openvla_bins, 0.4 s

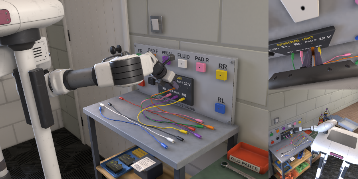R 194 -16 1295, 60 48 64, 62 23 -75, 11. Camera 572, -7 -94 -34

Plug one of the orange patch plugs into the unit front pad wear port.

134 126 132 128 128 128 0
